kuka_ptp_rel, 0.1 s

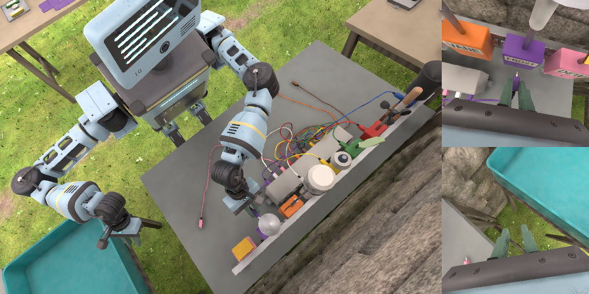R joints 110 86 -85 128 60 -85 81, 442 -468 138, 38 -31 -87, -63 -78 0, 26. L joints 129 -4 -103 65 78 -73 72, 642 -63 188, 50 1 -86, 1 -100 -1, 13. Torso joints 413. Base. Camera 730 -118 972, -40 14 -90, 61 78 -16

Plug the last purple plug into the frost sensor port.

L: PTP_REL {A1 -0.26, A2 -0.34, A3 0.05, A4 -1.05, A5 0.01, A6 0.15, A7 -0.68}
L: GRIP(0.0)
